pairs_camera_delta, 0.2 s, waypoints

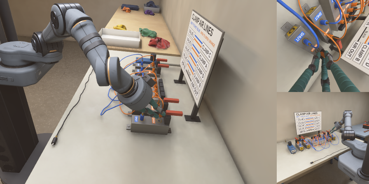R 79 80 708, 54 46 71, -7 -81 58, 17. Base. Camera 1362, 10 -83 -54

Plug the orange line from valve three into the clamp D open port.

position x=-4 y=+15 z=+9 rotation rx=+1.1 ry=+2.3 rz=-3.3 grip=-17 | base forward=+0 left=+0 turn_left=+0.0
